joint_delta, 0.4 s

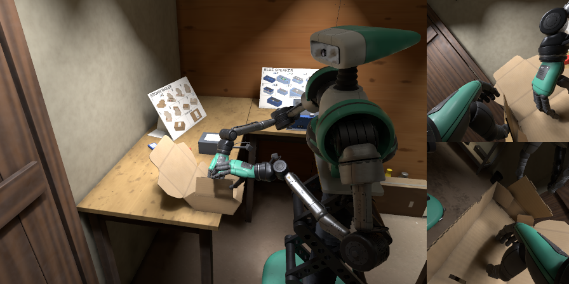R joints 41 33 -55 98 64 -63 -46, 454 -35 821, 17 -6 -98, 3 100 -6, 56, tips 15 12 124, 21 84 125, 4 82 126, -12 82 122, -27 85 109. L joints -11 34 -33 141 -38 -54 55, 410 103 947, 62 -5 -78, -78 7 -62, 64, tips 14 -8 123, 21 -87 126, 4 -87 125, -12 -87 122, -27 -90 109. Torso joints 291. Base. Camera 263 979 1572, 18 -87 -46, -98 -20 -1

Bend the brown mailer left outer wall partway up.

R501497494494491497503502t500500500i501502500m500500500r500500500 L451564576517538541537499t503500501i500501500m500500500r500500500l500499500 B500500500
